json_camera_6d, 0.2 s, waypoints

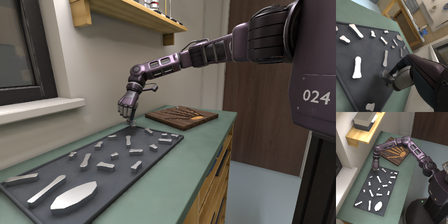R -151 35 631, -15 95 29, -18 27 -95, 5, tips 13 26 104, 13 49 105, 5 37 58, -8 34 52, -18 34 47. Base. Camera 260, -2 -96 -26
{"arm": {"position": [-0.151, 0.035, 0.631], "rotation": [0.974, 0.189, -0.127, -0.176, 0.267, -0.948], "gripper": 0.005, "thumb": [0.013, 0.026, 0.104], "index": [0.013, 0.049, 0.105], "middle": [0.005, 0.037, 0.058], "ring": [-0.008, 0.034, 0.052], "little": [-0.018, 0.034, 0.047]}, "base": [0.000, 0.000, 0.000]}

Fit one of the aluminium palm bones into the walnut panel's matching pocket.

{"arm": {"position": [-0.148, 0.024, 0.620], "rotation": [0.884, 0.261, -0.387, -0.449, 0.242, -0.860], "gripper": 0.000, "thumb": [0.013, 0.030, 0.103], "index": [0.013, 0.045, 0.104], "middle": [0.005, 0.036, 0.059], "ring": [-0.008, 0.035, 0.052], "little": [-0.018, 0.034, 0.047]}, "base": [0.000, 0.000, 0.000]}
